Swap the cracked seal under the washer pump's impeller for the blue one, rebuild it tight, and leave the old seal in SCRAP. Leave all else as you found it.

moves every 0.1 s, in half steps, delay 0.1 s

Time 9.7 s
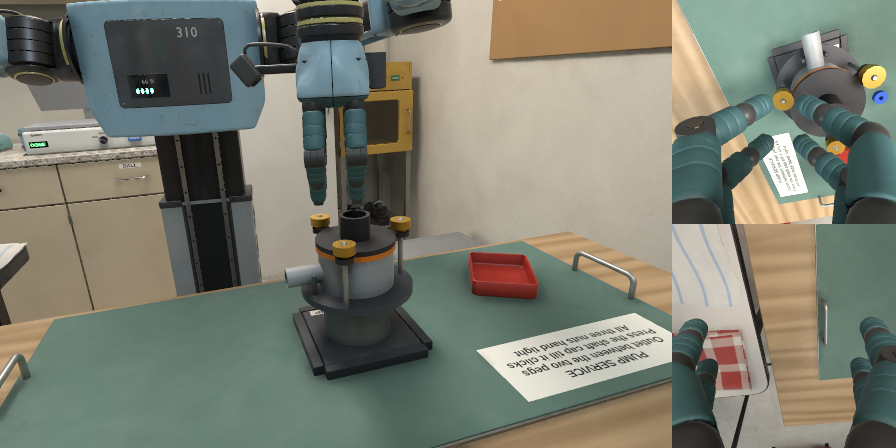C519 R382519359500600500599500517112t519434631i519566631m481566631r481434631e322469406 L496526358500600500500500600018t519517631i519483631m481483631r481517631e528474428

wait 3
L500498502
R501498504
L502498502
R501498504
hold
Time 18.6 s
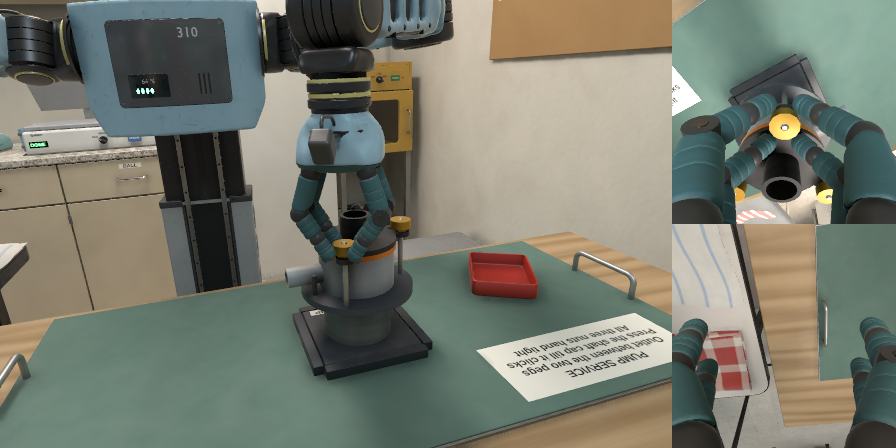C519 R383519359500600500599500517112t519434631i519566631m481566631r481434631e322469406 L498541358500600500408500540010t519513631i519487631m481486631r481513631e529480428

L500498502500638500500t500495500i500505500m500504500r500495500
L500498502500638500500t500495500i500505500m500504500r500495500
L500500502500638500500t500495500i500505500m500504500r500495500
L500500502500638500500t500496500m500504500r500495500
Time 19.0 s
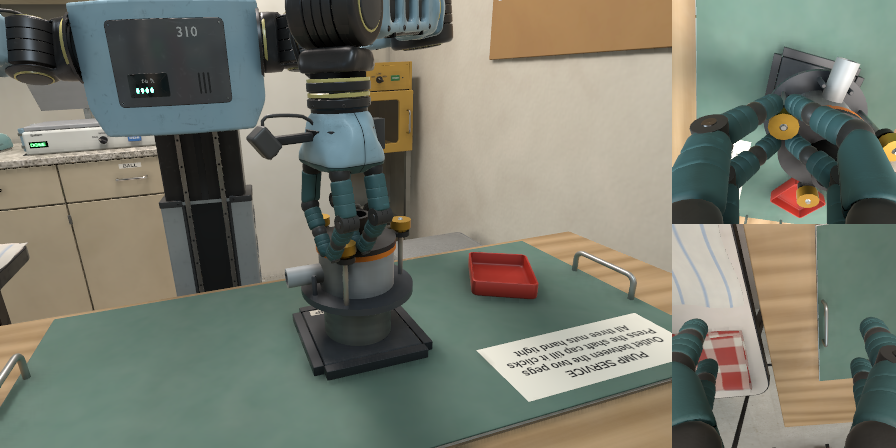C519 R383519359500600500599500517112t519434631i519566631m481566631r481434631e322469406 L498541358500600500468500595000t519507631i519492631m481491631r481507631e529480428

L500498502500630500500m500504500
L501498504500590500500t500492496i500512494m500510496r500489495e498498498
L501498504500538500500t500479487i500532479m500529481r500470480
L500498502500468500500t500469477i500544461m500541464r500458462
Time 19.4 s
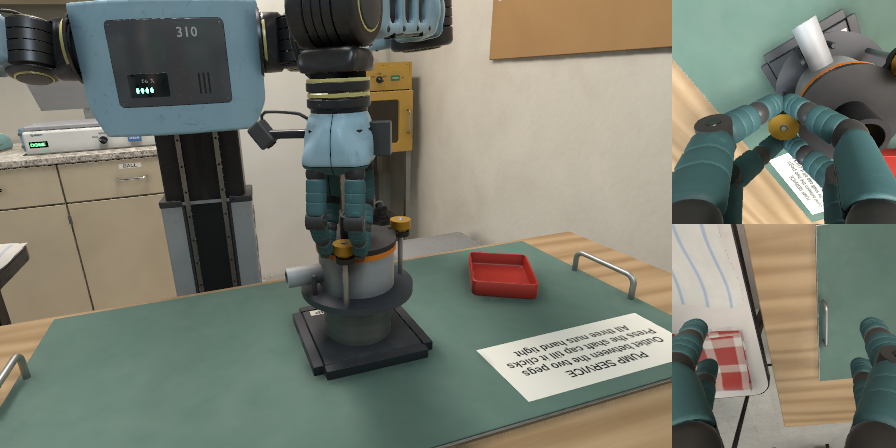C519 R383519359500600500599500517112t519434631i519566631m481566631r481434631e322469406 L498541358500600500526500597000t519504631i519494631m481494631r481505631e529480428

L500498502500412500500t500469476i500544458m500542461r500458459
L500498502500378500500t500472480i500542464m500539467r500461465
L500498502498366500500t500471478i500543459m500541461r500458460
L500498502498364500500t499471477i500545455m500542458r500457457e498494498
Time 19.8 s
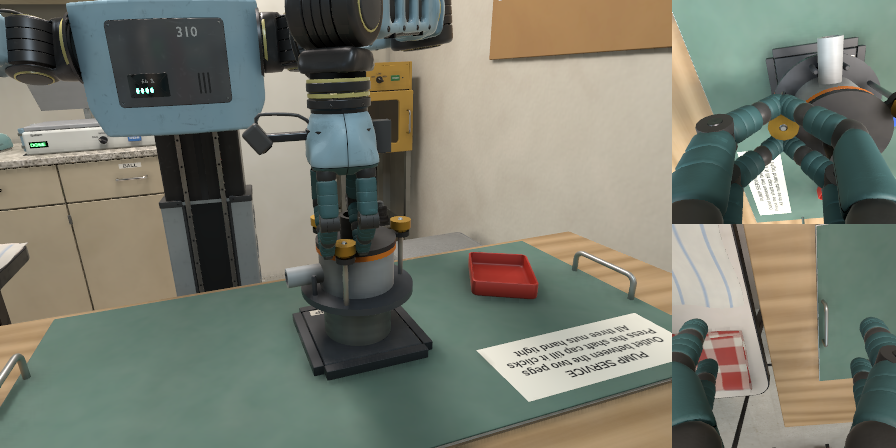C519 R382519359500600500599500517112t519434631i519566631m481566631r481434631e322469406 L498541358500600500466500594000t519501629i519494631m481495630r481504630e529480428

L500498502500362500500
L500498502500362500500
L501500504500362500500
L501498504500362500500i500546454
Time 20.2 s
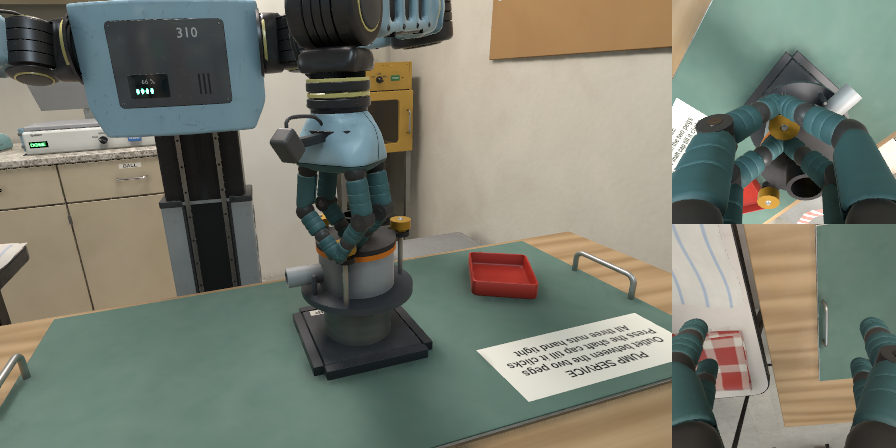C519 R382519359500600500599500517112t519434631i519566631m481566631r481434631e322469406 L498541357500600500407500538000t519501629i519494632m481496629r481503630e529479428

L501498504500362500500m500541459
L500498502500362500500e495494497
L500500502498362500500
L501498504498362500500
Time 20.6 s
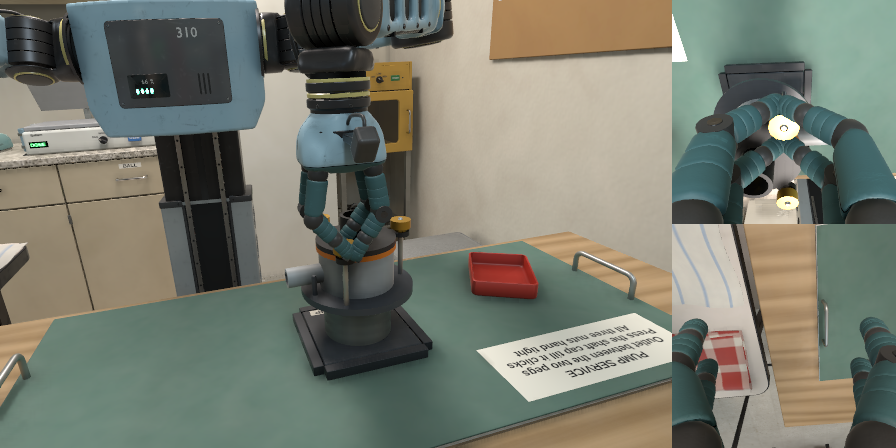C519 R383519359500600500599500517112t519434631i519566631m481566631r481434631e322469406 L498541357500600500410500457000t519501629i519493632m481497629r481503630e529479428

L501498504500362500500t500471477m500540460
L500498502500362500500
L500498502500362500500e493492493
L500498502500362500500
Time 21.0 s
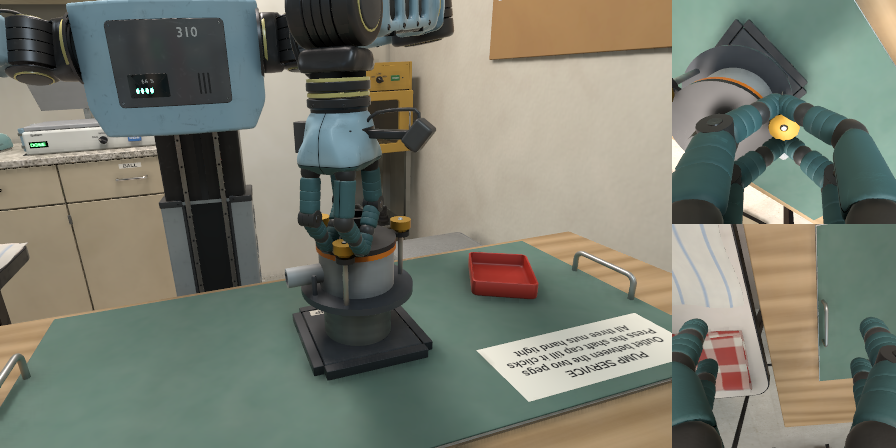C519 R382519359500600500599500517112t519434631i519566631m481566631r481434631e322469406 L498541357500600500471500404000t519501629i519493632m481497629r481503631e529478428

L501498504500362500500m500540461
L501500504500362500500m500539462r500457456
L500500502500362500500
L500498502500362500500
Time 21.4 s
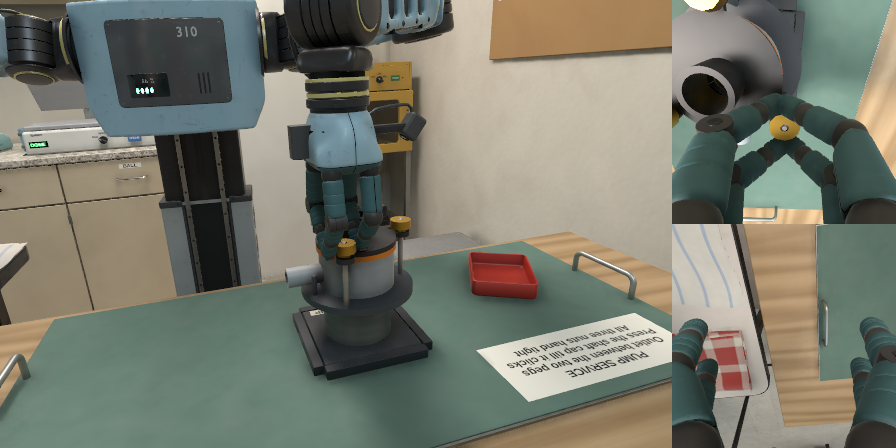C519 R382519359500600500599500517112t519434631i519566631m481566631r481434631e322469406 L498541358500600500543500410000t519501629i519493632m481498628r481504631e529477428

L500498502500362500500e496494499
L501498504500362500500
L501498504500362500500r500456454
L501498504500362500500
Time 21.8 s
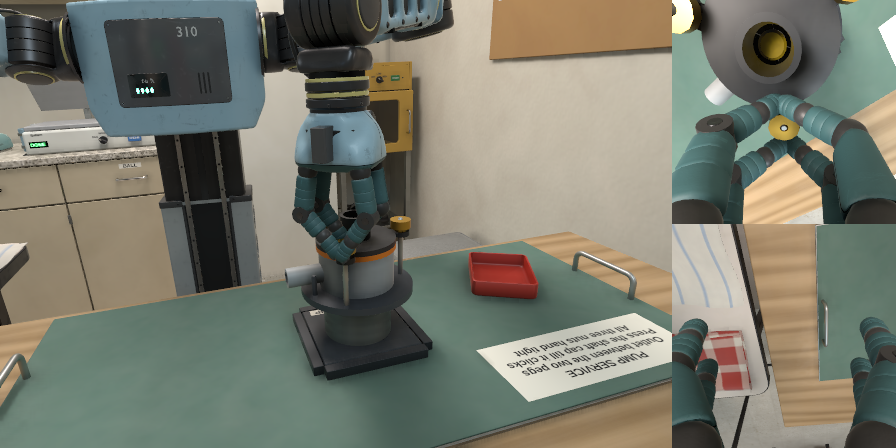C519 R383519359500600500599500517112t519434631i519566631m481566631r481434631e322469406 L498541358500600500598500481000t519501629i519493632m481498628r481505632e528476427

L501498504500362500500
L501498504498362500500e495492497
L501498504498370500500t499471478i500546454m500538463r500455455
L501498504498408500500t499480486i500538469m500530476r500463469
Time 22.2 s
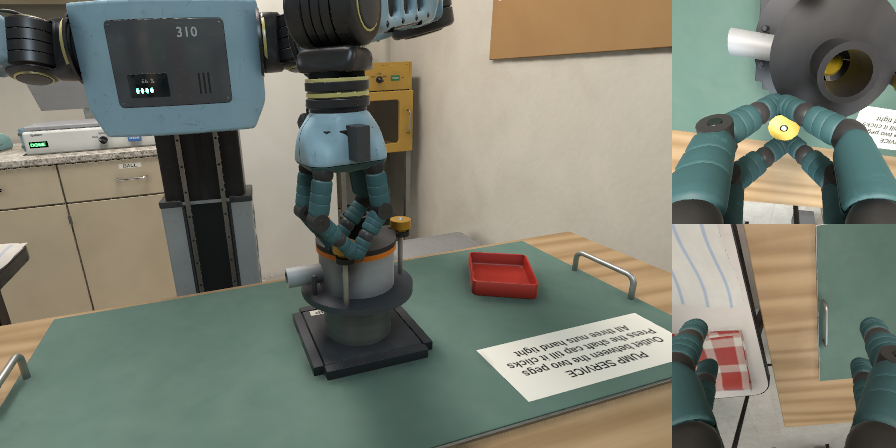C519 R383519359500600500599500517112t519434631i519566631m481566631r481434631e322469406 L498541357500600500581500559000t519501629i519493632m481498628r481506632e528475428

Lt499497497i500515489m500509494r500486489
L500498502500486502500t500511502i500495498m500491502r500506498
Lt500512502i500493499m500489502r500508499
Lm500490503
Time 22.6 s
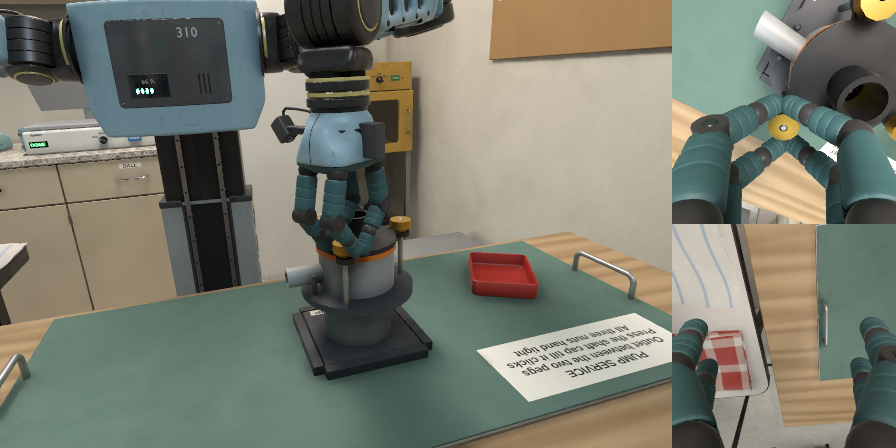C519 R383519359500600500599500517112t519434631i519566631m481566631r481434631e322469406 L498541357500600500567500574003t519510630i519491630m481492629r481510630e528475428

L501500504500500500500i500495501
hold
hold
hold
L500500502500546500500
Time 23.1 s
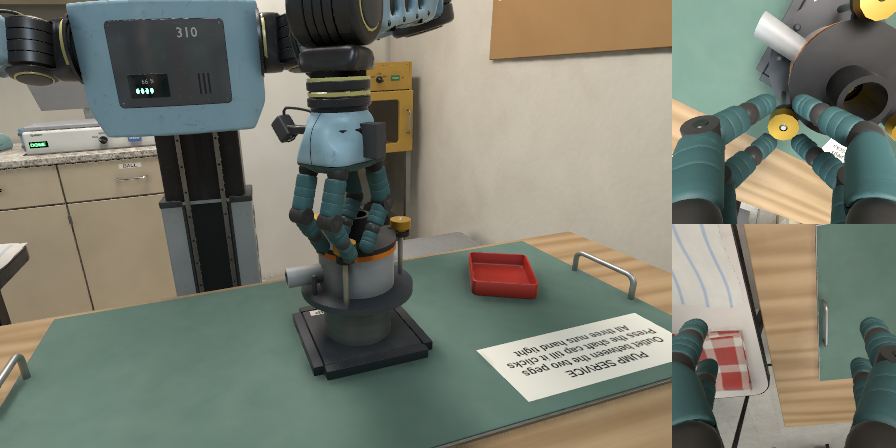C519 R382519359500600500599500517112t519434631i519566631m481566631r481434631e322469406 L498541358500600500567500575011t519514631i519486631m481486631r481514631e528475428

L500500502500592500500t500501501
L500500502500628500500t500501501
L500498502498636500500
L500498502498638500500e497502496
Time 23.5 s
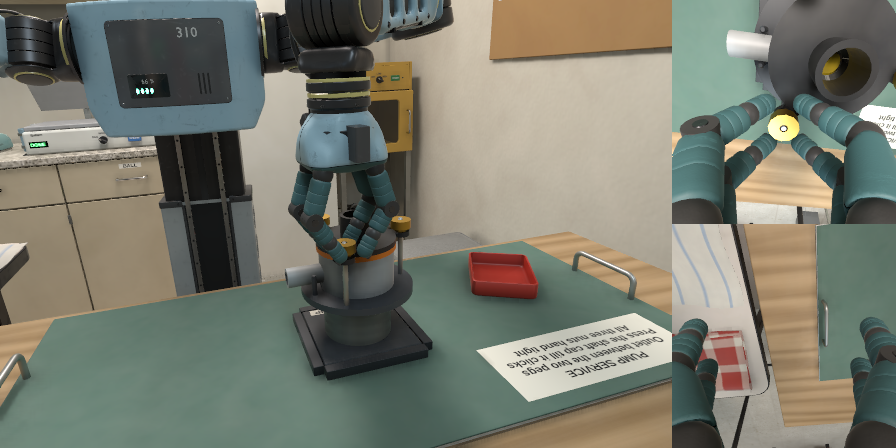C519 R383519359500600500599500517112t519434631i519566631m481566631r481434631e322469406 L498541357500600500598500520012t519515631i519486631m481486631r481514631e528476427

L499498504500638500500
L498498502500638500500
L498498502500636498500
L500498502500636500500
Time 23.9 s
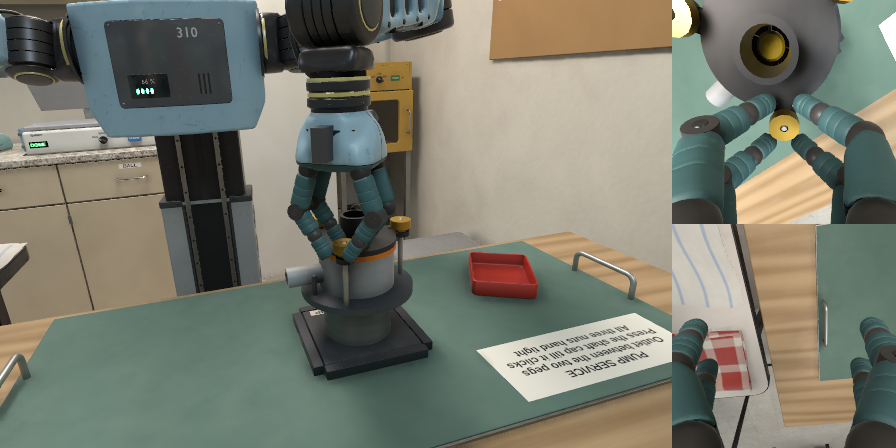C519 R383519359500600500599500517112t519434631i519566631m481566631r481434631e322469406 L498541357500600500581500441012t519515631i519486631m481486631r481514631e528477427

L501500504500638500500
L501500504500638500500
L500498502498638500500
L501500504498638500500e500500500
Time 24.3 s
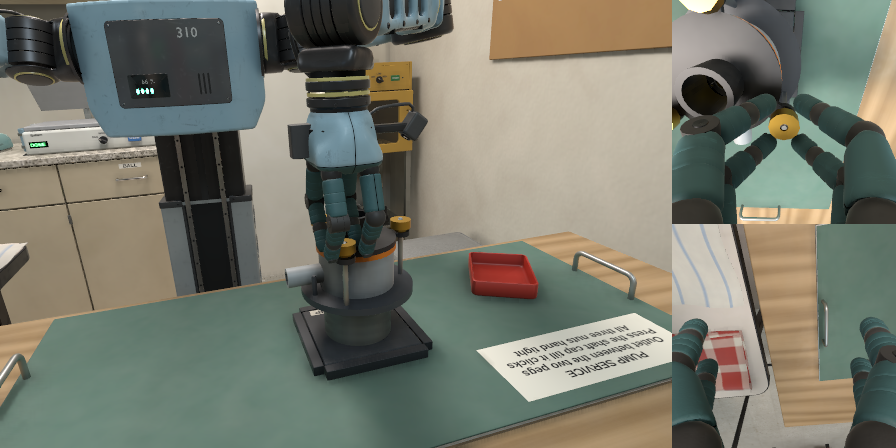C519 R382519359500600500599500517112t519434631i519566631m481566631r481434631e322469406 L498541358500600500511500401012t519515631i519486631m481486631r481514631e529478428

L500500502500638500500
L500498502500638500500
L498498502500638500500
L498498502498638500500
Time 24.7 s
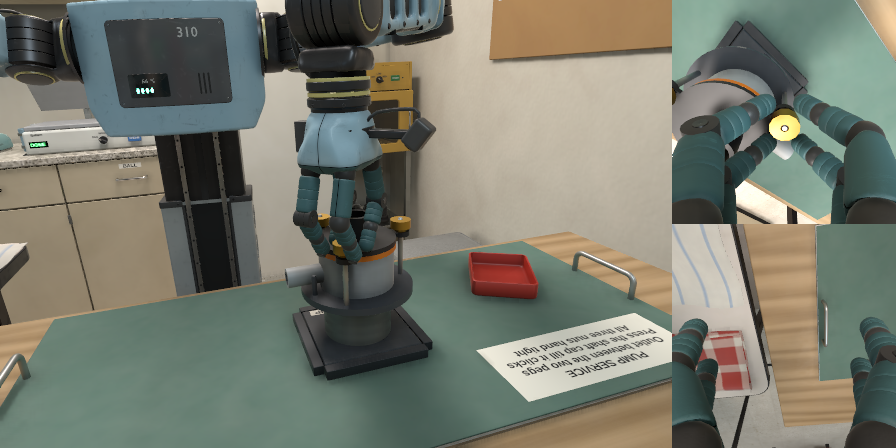C519 R383519359500600500599500517112t519434631i519566631m481566631r481434631e322469406 L498541358500600500433500425012t519515631i519486631m481486631r481514631e529478428

L500500502498636500500
L503500504500636500500
L501500504500636500500
L500498502500638500500e495500495
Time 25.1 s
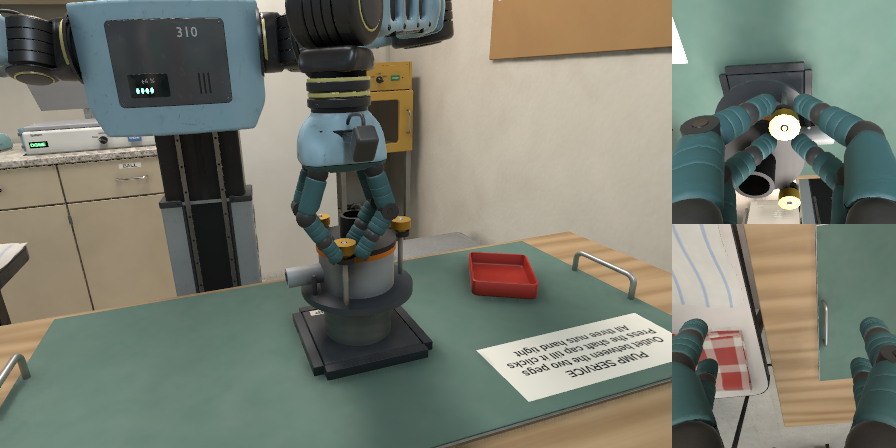C519 R383519359500600500599500517112t519434631i519566631m481566631r481434631e322469406 L498541358500600500400500499012t519515631i519486631m481486631r481514631e529479428

L498500502500638500500t500494500i500505500m500505500r500496500
L500498502500638500500
L498498502500638500500t500494500i500505500m500505500r500496500
L500498502500638500500t500494500i500505500m500505500r500496500
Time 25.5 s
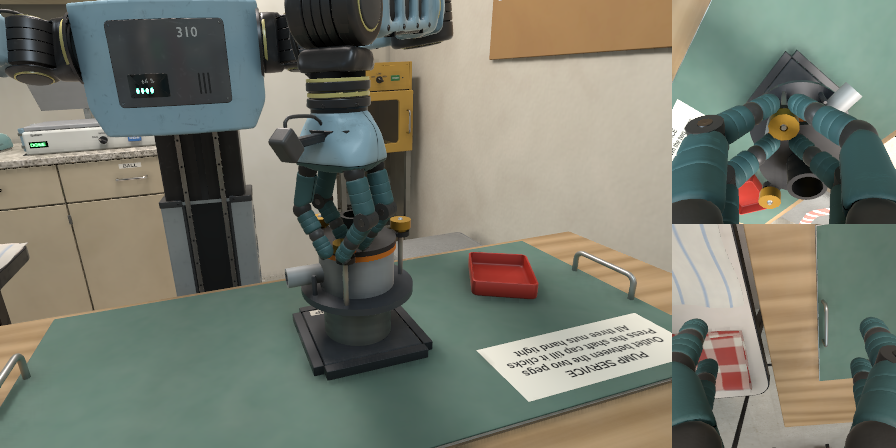C519 R383519359500600500599500517112t519434631i519566631m481566631r481434631e322469406 L498541358500600500432500573002t519509631i519490631m481490631r481511631e529480428

L500500502500638500500i500505500m500505500r500496500
L500500502500638500500i500505500r500496500
L501498504500630500500m500503500r500496500
L501498504500590500500t500491495i500512494m500511494r500489495e498496498
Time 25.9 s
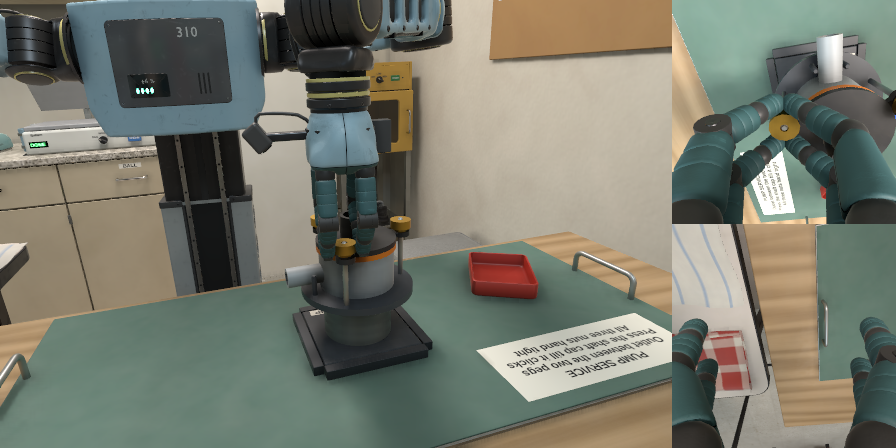C519 R383519359500600500599500517112t519434631i519566631m481566631r481434631e322469406 L498541357500600500508500600000t519506632i519493632m481494632r481508631e529481428

L501498504500538500500t500481489i500527483m500526484r500475485
L500498502500468500500t500471480i500540467m500539467r500462469
L500498502500412500500
L500498502498378500500t500477484i500535472m500535472r500466473
